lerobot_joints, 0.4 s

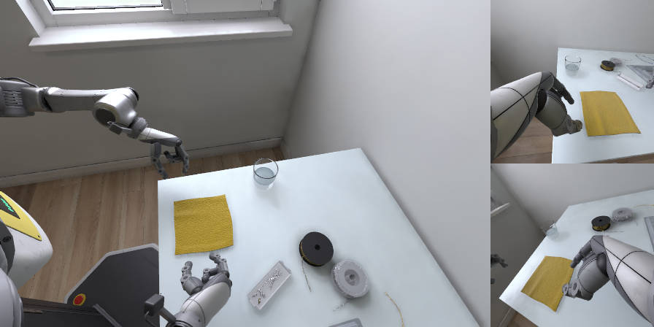R joints -58 37 10 139 -131 28 -122, 250 -278 850, 38 67 -64, 77 -61 -19, 24, tips 14 22 134, 16 79 136, 7 47 80, -11 43 71. L joints 31 38 -51 110 -118 48 -144, 410 -50 840, -39 -50 -77, -82 57 4, 24, tips 14 -23 134, 16 -79 135, 7 -47 80, -10 -43 71. Torso joints 730. Camera 184 -406 1424, 52 27 -81, 53 -85 5
{"right_j1.pos": -58.1, "right_j2.pos": 37.4, "right_j3.pos": 10.5, "right_j4.pos": 138.8, "right_j5.pos": -131.0, "right_j6.pos": 28.1, "right_j7.pos": -122.3, "right_grip.pos": 23, "right_thumb_x.pos": 13.9, "right_thumb_y.pos": 22.4, "right_thumb_z.pos": 134.1, "right_index_x.pos": 16.2, "right_index_y.pos": 78.5, "right_index_z.pos": 135.6, "right_middle_x.pos": 6.6, "right_middle_y.pos": 47.1, "right_middle_z.pos": 80.1, "right_ring_x.pos": -10.9, "right_ring_y.pos": 43.4, "right_ring_z.pos": 71.4, "left_j1.pos": 30.9, "left_j2.pos": 37.8, "left_j3.pos": -51.4, "left_j4.pos": 110.4, "left_j5.pos": -117.7, "left_j6.pos": 47.7, "left_j7.pos": -143.7, "left_grip.pos": 23, "left_thumb_x.pos": 14.0, "left_thumb_y.pos": -22.7, "left_thumb_z.pos": 134.4, "left_index_x.pos": 16.4, "left_index_y.pos": -79.0, "left_index_z.pos": 135.2, "left_middle_x.pos": 6.8, "left_middle_y.pos": -47.1, "left_middle_z.pos": 80.2, "left_ring_x.pos": -10.4, "left_ring_y.pos": -43.3, "left_ring_z.pos": 71.4, "t1.pos": 730.2}

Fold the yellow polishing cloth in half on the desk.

{"right_j1.pos": -61.4, "right_j2.pos": 32.1, "right_j3.pos": 1.0, "right_j4.pos": 135.9, "right_j5.pos": -139.3, "right_j6.pos": 16.9, "right_j7.pos": -135.5, "right_grip.pos": 23, "right_thumb_x.pos": 13.4, "right_thumb_y.pos": 22.9, "right_thumb_z.pos": 134.5, "right_index_x.pos": 16.5, "right_index_y.pos": 78.1, "right_index_z.pos": 135.5, "right_middle_x.pos": 6.6, "right_middle_y.pos": 47.1, "right_middle_z.pos": 80.4, "right_ring_x.pos": -10.9, "right_ring_y.pos": 43.3, "right_ring_z.pos": 70.7, "left_j1.pos": 31.9, "left_j2.pos": 37.2, "left_j3.pos": -55.4, "left_j4.pos": 105.2, "left_j5.pos": -110.4, "left_j6.pos": 44.8, "left_j7.pos": -156.6, "left_grip.pos": 23, "left_thumb_x.pos": 14.1, "left_thumb_y.pos": -22.8, "left_thumb_z.pos": 134.5, "left_index_x.pos": 16.7, "left_index_y.pos": -78.8, "left_index_z.pos": 135.4, "left_middle_x.pos": 6.8, "left_middle_y.pos": -47.0, "left_middle_z.pos": 80.5, "left_ring_x.pos": -10.4, "left_ring_y.pos": -43.7, "left_ring_z.pos": 71.3, "t1.pos": 729.8}
